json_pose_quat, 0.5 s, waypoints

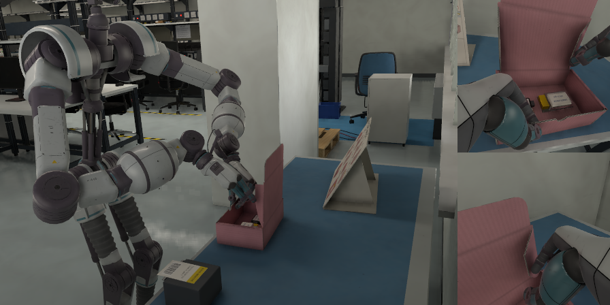R 622 -41 159, 42 43 -80, 72 -69 1, 14, tips 21 34 152, 23 83 153, 9 53 86. L 515 76 62, -7 -63 -77, -99 -6 14, 0, tips 23 -51 152, 25 -68 153, 9 -55 78. Base. Camera 1155 -1194 714, -44 85 -30, 90 44 -6
{"right": {"position": [0.622, -0.041, 0.159], "rotation": [0.123, -0.870, -0.375, -0.295], "gripper": 0.014, "thumb": [0.021, 0.034, 0.152], "index": [0.023, 0.083, 0.153], "middle": [0.009, 0.053, 0.086]}, "left": {"position": [0.515, 0.076, 0.062], "rotation": [0.274, 0.701, -0.628, 0.198], "gripper": 0.000, "thumb": [0.023, -0.051, 0.152], "index": [0.025, -0.068, 0.153], "middle": [0.009, -0.055, 0.078]}, "base": [0.000, 0.000, 0.000]}

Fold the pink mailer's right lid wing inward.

{"right": {"position": [0.669, -0.014, 0.157], "rotation": [0.125, -0.870, -0.376, -0.294], "gripper": 0.025, "thumb": [0.021, 0.027, 0.153], "index": [0.021, 0.093, 0.154], "middle": [0.009, 0.054, 0.092]}, "left": {"position": [0.512, 0.076, 0.054], "rotation": [0.275, 0.702, -0.628, 0.193], "thumb": [0.025, -0.076, 0.141], "index": [0.030, -0.044, 0.143]}}
